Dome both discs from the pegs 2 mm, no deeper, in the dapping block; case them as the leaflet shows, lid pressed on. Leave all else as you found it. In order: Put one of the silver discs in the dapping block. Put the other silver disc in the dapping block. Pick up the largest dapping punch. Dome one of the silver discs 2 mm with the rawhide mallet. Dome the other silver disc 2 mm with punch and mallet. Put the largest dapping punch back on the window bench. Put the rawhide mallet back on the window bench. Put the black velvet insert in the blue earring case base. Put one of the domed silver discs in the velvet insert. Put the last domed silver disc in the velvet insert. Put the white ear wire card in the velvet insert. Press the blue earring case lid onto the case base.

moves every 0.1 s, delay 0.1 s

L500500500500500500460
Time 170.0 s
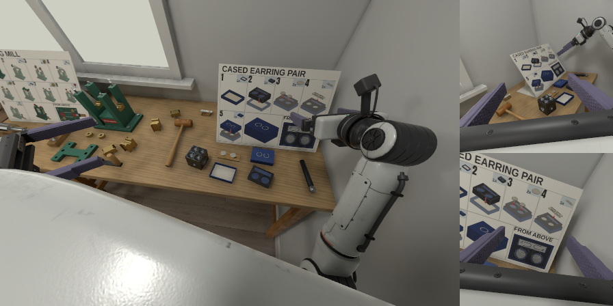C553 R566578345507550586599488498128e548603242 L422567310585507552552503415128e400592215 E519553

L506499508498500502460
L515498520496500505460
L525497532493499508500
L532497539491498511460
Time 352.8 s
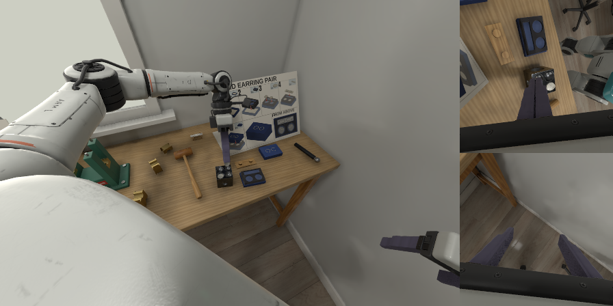C547 R606609266521594526578500437094e625544181 L497610342508591459518458411000e428536332 E530547

L514492496504476503500
L515494494504476502500
L516495493504477501500
L516497491503477501500
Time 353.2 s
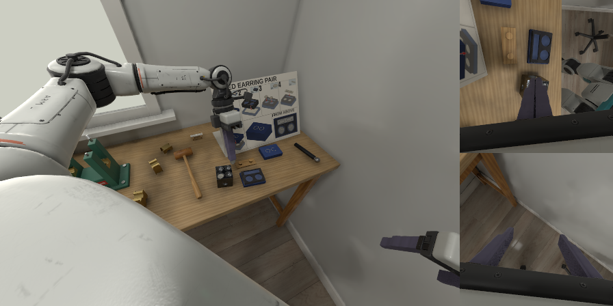C547 R606609266521594526578500437094e625544181 L503606340517594470550465421000e423533330 E530547

L517498490502478500500e495492498
L517498490502478500500
L516499490501478500500
L516501489501479499500
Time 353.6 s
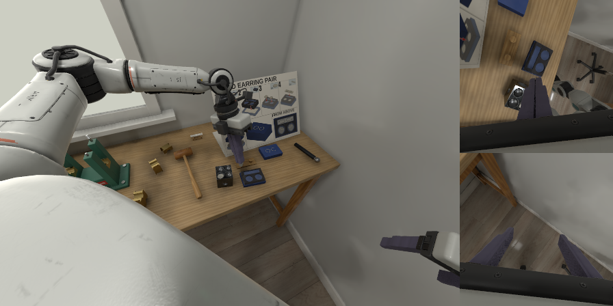C547 R606609266521594526578500437094e625544181 L511605336525595481574468441000e422530330 E530547

L516502489501480498500
L516501489500480497500
L515502490500480497500
L514503491500481497500
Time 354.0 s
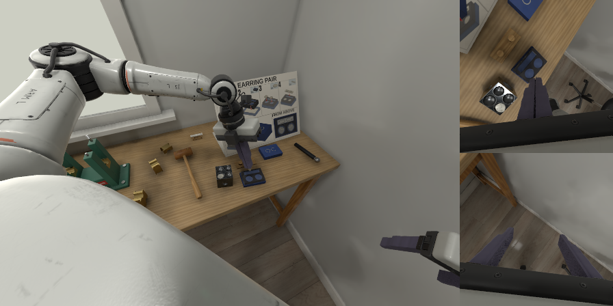C547 R606609266521594526578500437094e625544181 L518606331533594491588466466000e422529330 E530547

L514504491499482497500
L513504492499482497500
L511505492499483496500e506498501
L510506492499483496500
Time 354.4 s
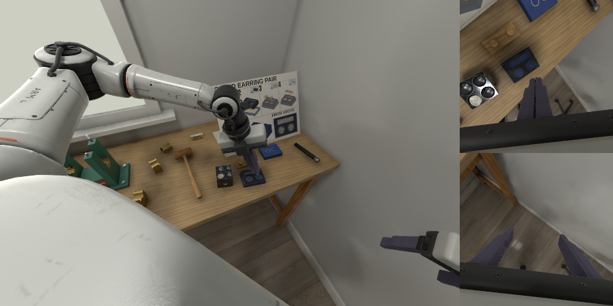C547 R606609266521594526578500437094e625544181 L524608327538592500592462491000e425529330 E530547

L510505494499483495500
L510506494498484495500
L509509494498488497500
L509510494499492498500
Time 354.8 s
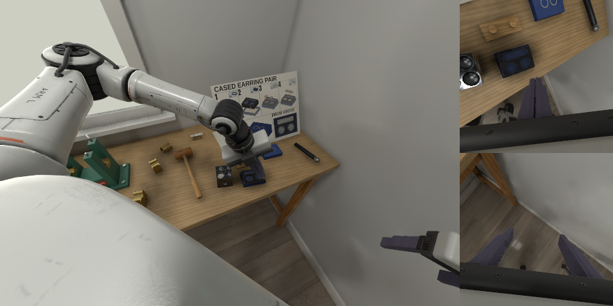C547 R606609266521594526578500437094e625544181 L528610325543590508589456514000e428531331 E530547

L506506496
L502502498500499499500
hold
hold
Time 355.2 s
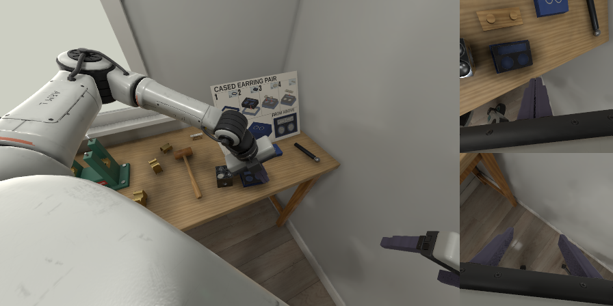C547 R606609266521594526578500437094e625544181 L530613323545589510587454519000e429532332 E530547

L498502509
L496503517
L495505519
L496506518
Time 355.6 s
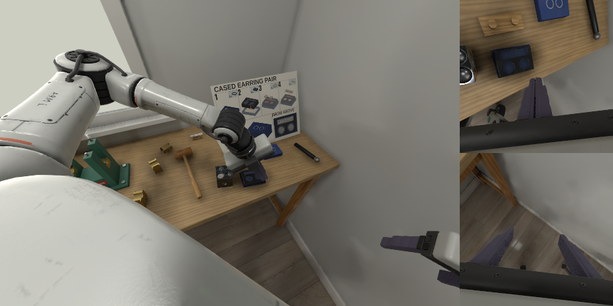C547 R606609266521594526578500437094e625544181 L529614328545589510587454519000e427533331 E530547

L496511517e499501500
L497515515501500501500e501503500
Re500501500 L498515509e502507500
L499512503e501506501
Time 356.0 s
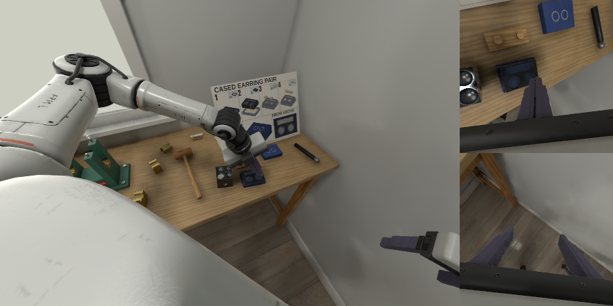C547 R606608266521594526578500437094e625543181 L527618335544589510587455519000e427534331 E530547

L500508501
L500508499
hold
hold
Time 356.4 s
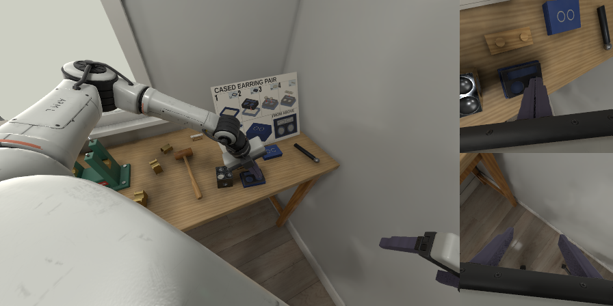C547 R606610266522594526578500437094e625544181 L527623335544589510587455519000e427537332 E530547

R500497500 L500500500
hold
hold
hold
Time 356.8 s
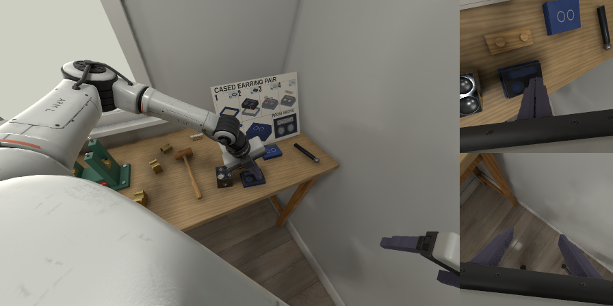C547 R606609266521594526578500437094e625544180 L527623335544589510587455519000e427537332 E530547

L500500500500500500513
hold
hold
hold
hold
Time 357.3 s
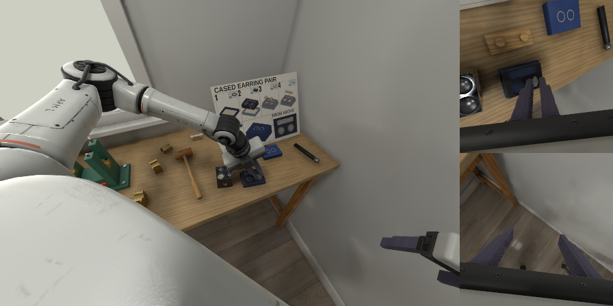C547 R606609266521594526578500437094e625544180 L527623335544589510587455519013e427537332 E530547

hold
hold
hold
hold
R492499513499493501496 L498496500
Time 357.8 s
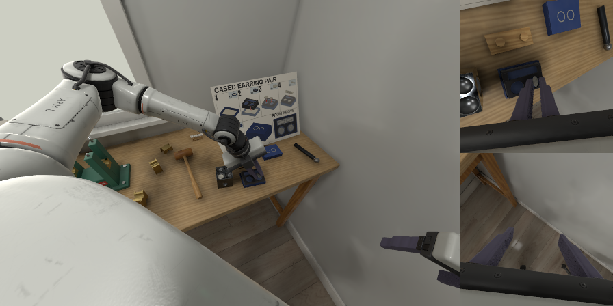C547 R606609266521594526578500437094e625544180 L527623335544589510587455519013e427537332 E530547

R482500527499485502500 L495490499
R474500537499480502500 L492484500500501500500
R469500542500476503500 L489479503501504501522
R467499544501474503500 L483475509504509503500
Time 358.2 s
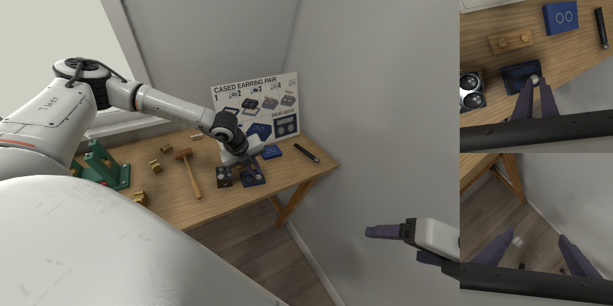C547 R597609278512595529590501457090e626548196 L525618335544589510588455517013e423534330 E530547

R465498543502474503496e497504539 L478472516506514504500
R464497541503475502500 L475473520507516505500
R463497540504475502496 L474476522507516505500
R463498538505475502500 L473480524506515505500e481491491
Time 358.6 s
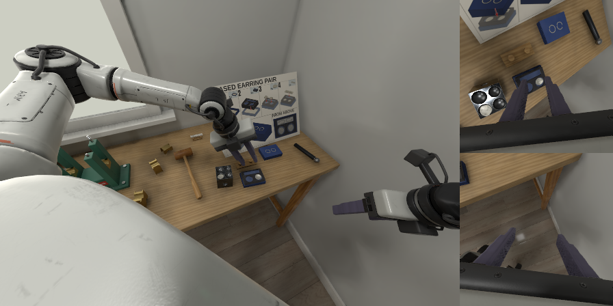C547 R582608297496594533600505496081e623550213 L515606342540591510591460494035e413529327 E530547

R462497537506475502496 L471482525506515505500
R461497535506475502500 L470484527506516505500
R461497534507475501496 L470487528506516505500
R462497532509475501500 L469489530506516505500
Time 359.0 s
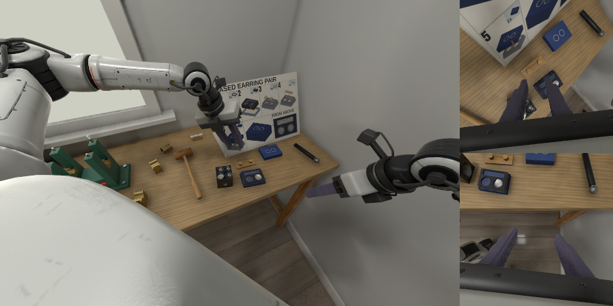C547 R565607313480592535594507534074e618553228 L502598354536593509590468470035e406527323 E530547

R462497530510476502496 L469491531506516505500
R461497527510476502500 L469495531505517505500
R462497526511477501496 L468498531505517505500
R462497524512477501500 L468500531505517505500e499498499
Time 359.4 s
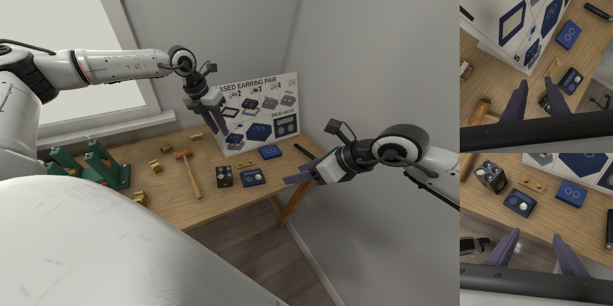C547 R547606326465586537574501567066e610556239 L488595367532594508581477446035e403528321 E530547

R463496522513477501496 L469502531506517505500
R464497519514478501500 L470505531506518505500
R464498517514479500496 L469509531505518505500
R465498515515479500500 L471512530505518505500
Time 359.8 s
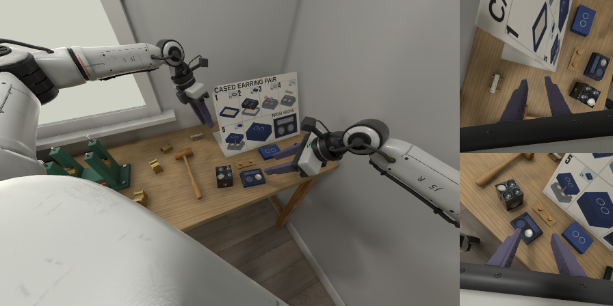C547 R531605335451578539547487587058e603560247 L474596381527596507565487425035e405529322 E530547

R466498512516479501496 L472515528505518506500
R468499509517480501500 L474518526505519506500
R469499507517481501496 L476522524504518505500
R470500504518482501500 L478526521503513504500
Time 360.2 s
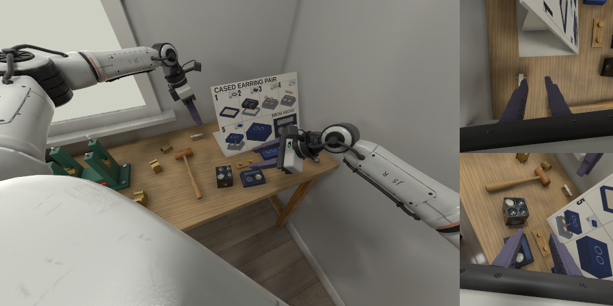C547 R516604340438568539519465592050e596565250 L462603393522597506541497409035e410532325 E530547

R471500501519482501495 L483526517502506502500
R474500498519483501500 L491516510502502501500
R476501494518484501500 L497505504
R476504488513489500500
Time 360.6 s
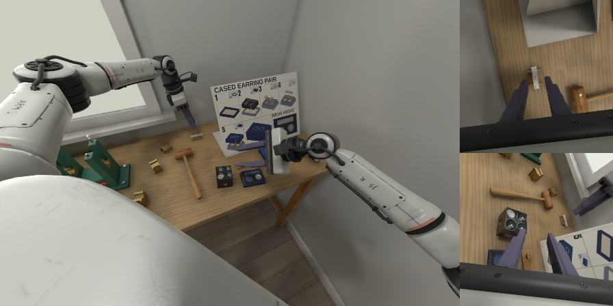C547 R504604340427556538496440580045e591573250 L456612399520598507533500406035e413535326 E530547

R477506485507495500500 L500500499500500500500
R485504490503498500500
R495502496 L500500500
hold
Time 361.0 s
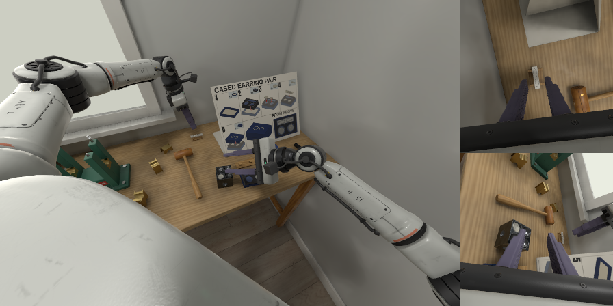C547 R496606336424553538490433573045e590576249 L456612399520598507533500406035e412535327 E530547

hold
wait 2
R501501500 L500501500
R501502500 L500502500
R500502501 L500502500
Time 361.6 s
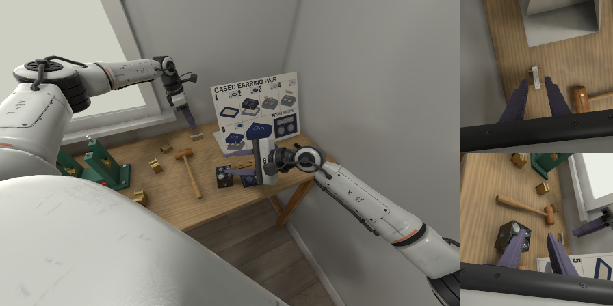C547 R496606336424553537490433573045e590576249 L456613399520598507533500406035e412535327 E530547

hold
hold
hold
R493503491
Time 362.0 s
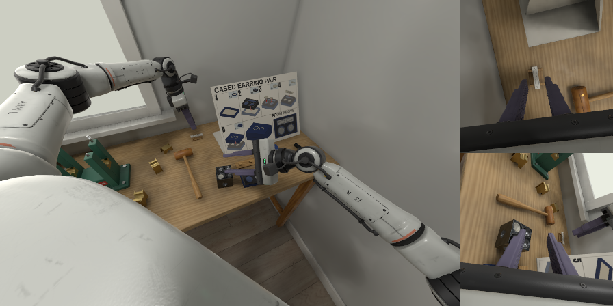C547 R496606336424553537490433573045e590576249 L456613399520598507533500406035e412535327 E530547

R486507483500499500500
R485512481
R488516485499499501500
R493519491
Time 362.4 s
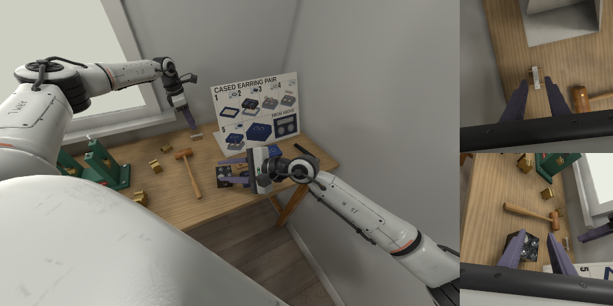C547 R490611329423552536489433574045e590579246 L456613399520598507533500406035e413535327 E530547

R497521497500500500500
R500517499
R500511499
R501506500
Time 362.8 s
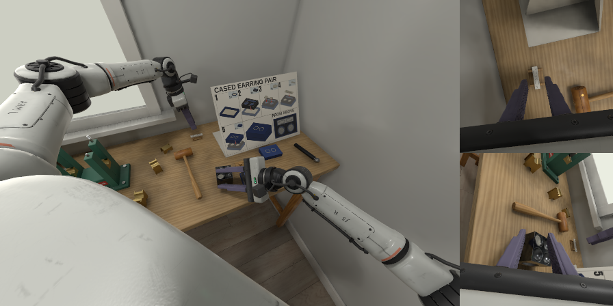C547 R490618328423552536489433574045e588582244 L456613399520598507533500406035e412535327 E530547

R500503499
R500501498
R500501497
R501502497
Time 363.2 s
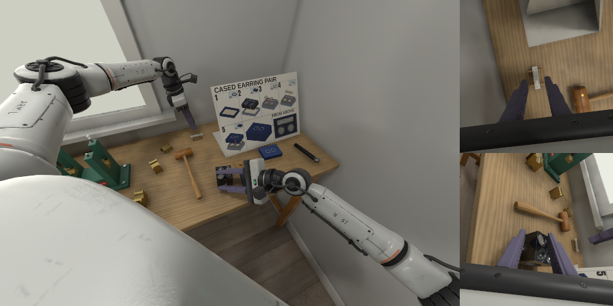C547 R490619327423552536489433574045e589583244 L456613399520598507533500406035e412535327 E530547

R501503498
R500504498
R500504498
hold
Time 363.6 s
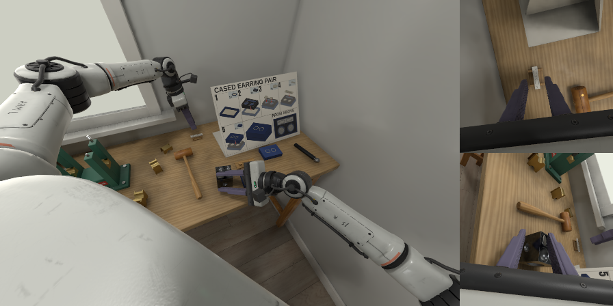C547 R490621326423552536489433574045e589583243 L456613399520598507533500406035e412535327 E530547

R501502498
R501502498
R500502498
R500502498
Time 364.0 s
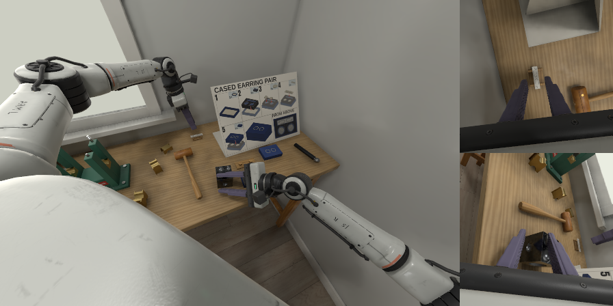C547 R490621325423552536489433573045e589584242 L456613399520598507533500406035e413535327 E530547

R501502497
R501502497
R501502497
hold
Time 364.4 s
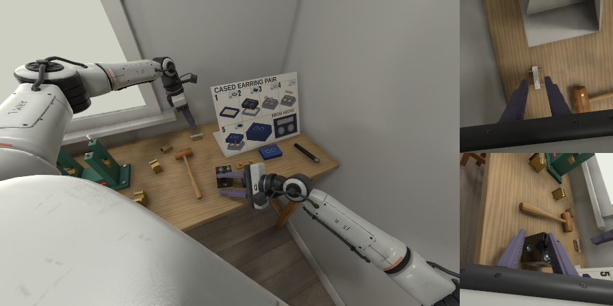C547 R490621325423552537490433573045e590584242 L456613399520598507533500406035e413535327 E530547

hold
R500499499
R500495501
R500490501
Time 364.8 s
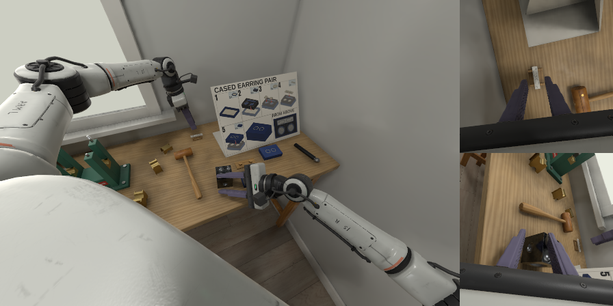C547 R490621325423552536489433574045e590583242 L456613399520598507533500406035e412535327 E530547

R500486502500501499496
R500489501498504492500
R499493499496508485500
R499493500496511483500
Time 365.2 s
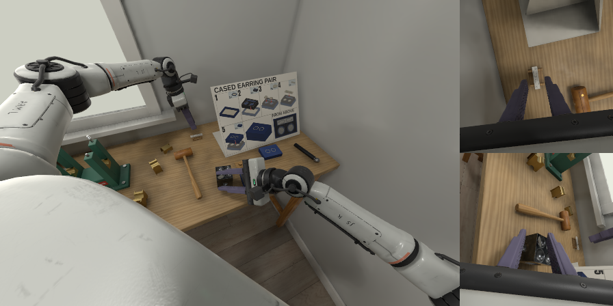C547 R490616325432562539486437576041e591577247 L456613399520598507533500406035e412535327 E530547

R500494501496512482496
R500494501495512482500
R501494501495512482496
R501494501496512482500
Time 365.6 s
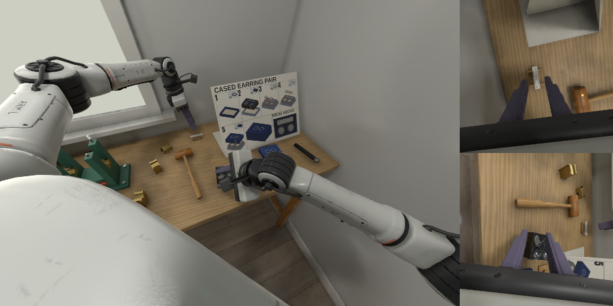C547 R490613325459580544485446583033e583568258 L456613399520598507533500406035e412535327 E530547

R501493501496512482496
R501494500496512482500
R501495500496511483497
R502499502497506489500
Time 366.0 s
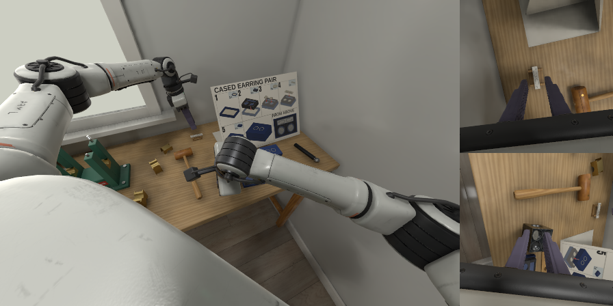C547 R491610326490589544487455588026e567558268 L456613399520598507533500406035e413535327 E530547

R504503502
R504503502500500500500 L501500500
hold
hold
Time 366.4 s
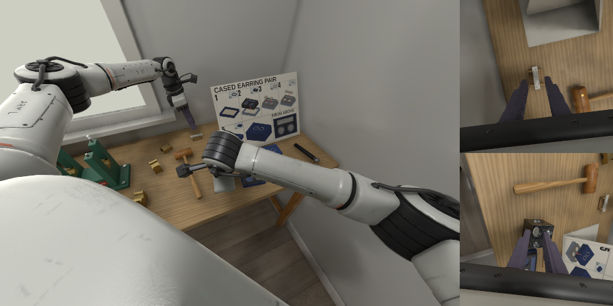C547 R492611326493590543487456589026e565557269 L456613399520598507533500406035e412535327 E530547

hold
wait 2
R499503501
R499506503
R499508504
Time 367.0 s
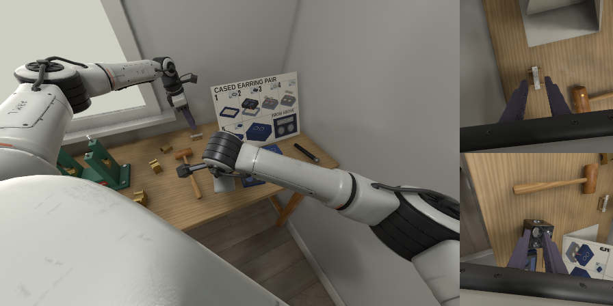C547 R491612327493590543487456589026e565558269 L456613399520598507533500406035e413535327 E530547

R499507503
R499506503
R499505502
R499503501
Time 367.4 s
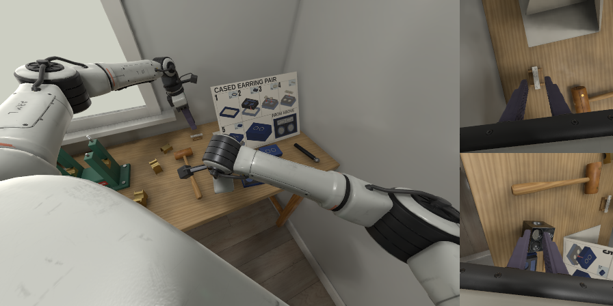C547 R491615328493590543487456589026e564559268 L456613399520598507533500406035e413535327 E530547

hold
hold
R500500500500500500496
hold
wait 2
